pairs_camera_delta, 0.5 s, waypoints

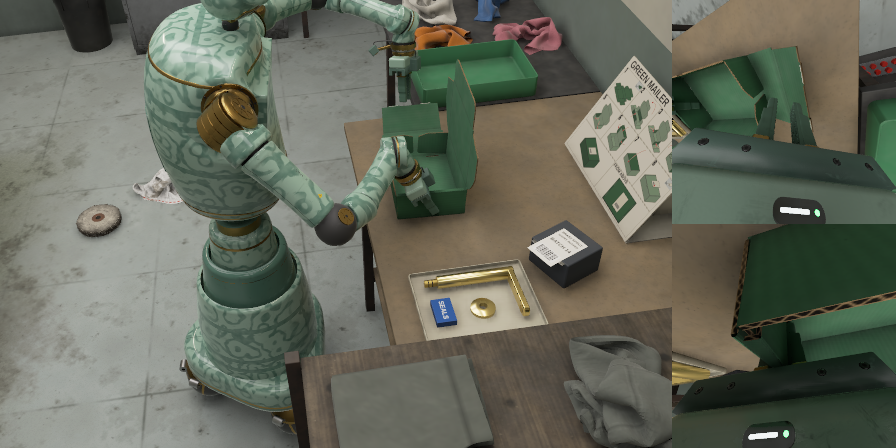R 250 -43 1922, 53 61 58, -7 -66 75, 9. L 196 -362 2123, 7 90 43, 43 -41 80, 20. Base. Camera 1282, -6 -75 -66

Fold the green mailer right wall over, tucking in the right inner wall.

R: position x=+1 y=+0 z=+0 rotation rx=-0.2 ry=+0.3 rz=-0.1 grip=-3 | L: position x=+7 y=-36 z=+58 rotation rx=-8.1 ry=-24.6 rz=-11.7
